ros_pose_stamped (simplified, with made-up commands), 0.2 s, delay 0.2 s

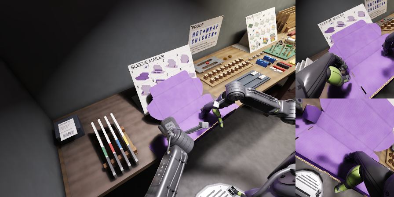R 390 -69 839, -31 2 -95, 95 7 -31, 94, tips 15 -7 124, 21 102 125, 4 104 123, -13 99 122, -28 100 105. L 424 156 893, 15 -31 -94, -97 12 -20, 19, tips 15 -30 125, 21 -64 125, 4 -64 125, -12 -65 122, -28 -67 109. Base. Camera 116 441 1495, 64 -34 -69, -52 -85 -7
right_pose: {position: {x: 0.3899, y: -0.0691, z: 0.8392}, orientation: {x: -0.673, y: -0.722, z: 0.099, w: 0.124}}
right_gripper: {position: 0.0945}
right_thumb: {thumb_x: 0.0152, thumb_y: -0.0065, thumb_z: 0.1244}
right_index: {index_x: 0.0210, index_y: 0.1017, index_z: 0.1247}
right_middle: {middle_x: 0.0040, middle_y: 0.1042, middle_z: 0.1232}
right_ring: {ring_x: -0.0126, ring_y: 0.0995, ring_z: 0.1217}
right_little: {little_x: -0.0277, little_y: 0.0996, little_z: 0.1049}
left_pose: {position: {x: 0.4244, y: 0.1559, z: 0.8930}, orientation: {x: 0.642, y: -0.747, z: 0.168, w: 0.043}}
left_gripper: {position: 0.0195}
left_thumb: {thumb_x: 0.0150, thumb_y: -0.0296, thumb_z: 0.1249}
left_index: {index_x: 0.0205, index_y: -0.0641, index_z: 0.1255}
left_middle: {middle_x: 0.0041, middle_y: -0.0642, middle_z: 0.1254}
left_ring: {ring_x: -0.0123, ring_y: -0.0650, ring_z: 0.1219}
left_little: {little_x: -0.0277, little_y: -0.0670, little_z: 0.1088}
base: {forward: 0.0000, left: 0.0000, turn_left: 0.000}

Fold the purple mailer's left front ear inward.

right_pose: {position: {x: 0.3860, y: -0.0698, z: 0.8261}, orientation: {x: -0.669, y: -0.720, z: 0.115, w: 0.143}}
right_gripper: {position: 0.0793}
right_thumb: {thumb_x: 0.0150, thumb_y: 0.0072, thumb_z: 0.1270}
right_index: {index_x: 0.0209, index_y: 0.0924, index_z: 0.1271}
right_middle: {middle_x: 0.0039, middle_y: 0.0991, middle_z: 0.1259}
right_ring: {ring_x: -0.0126, ring_y: 0.0945, ring_z: 0.1217}
right_little: {little_x: -0.0277, little_y: 0.0956, little_z: 0.1069}
left_pose: {position: {x: 0.3609, y: 0.1983, z: 0.8806}, orientation: {x: 0.729, y: -0.658, z: 0.181, w: 0.054}}
left_gripper: {position: 0.0201}
left_thumb: {thumb_x: 0.0149, thumb_y: -0.0296, thumb_z: 0.1249}
left_index: {index_x: 0.0209, index_y: -0.0649, index_z: 0.1250}
left_middle: {middle_x: 0.0043, middle_y: -0.0650, middle_z: 0.1253}
left_ring: {ring_x: -0.0124, ring_y: -0.0655, ring_z: 0.1223}
left_little: {little_x: -0.0278, little_y: -0.0670, little_z: 0.1088}
base: {forward: -0.0001, left: 0.0000, turn_left: 0.000}
